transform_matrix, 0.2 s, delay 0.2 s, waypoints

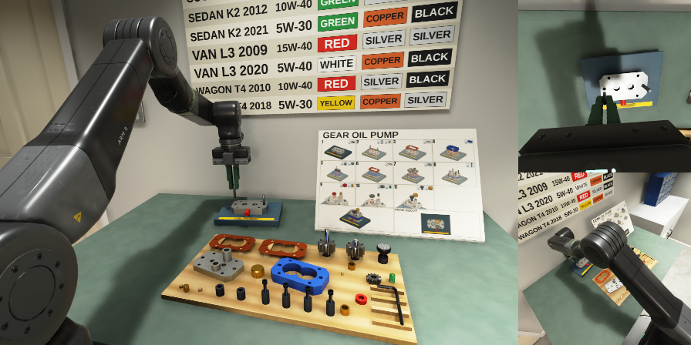R 757 2 109, -1 0 -100, 8 -100 0, 6. Base. Camera -94 -308 410, 93 25 -28, 24 -97 -5
matrix: 0.997 0.082 -0.009 0.757 0.082 -0.997 -0.001 0.002 -0.009 0.000 -1.000 0.109; gripper: 0.006
base: 0.000 0.000 0.000

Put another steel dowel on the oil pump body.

matrix: 0.997 0.081 -0.003 0.759 0.081 -0.997 0.000 0.003 -0.002 -0.001 -1.000 0.092; gripper: 0.000
